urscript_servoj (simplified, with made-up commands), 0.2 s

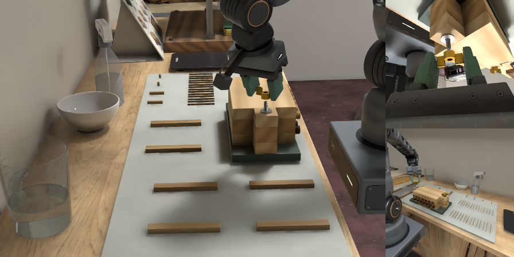R joints -28 7 112 -11 82 -25, 362 119 170, -22 -32 -92, 83 -56 0, 41. Torso joints 512. Base. Camera 480 1206 557, 2 -92 -40, -100 -1 -3
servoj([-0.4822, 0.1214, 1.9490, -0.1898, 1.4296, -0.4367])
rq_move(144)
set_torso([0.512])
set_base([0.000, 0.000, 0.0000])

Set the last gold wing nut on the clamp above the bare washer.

servoj([-0.4791, 0.1261, 1.9552, -0.1871, 1.4179, -0.4349])
rq_move(164)
set_base([0.000, 0.000, -0.0003])
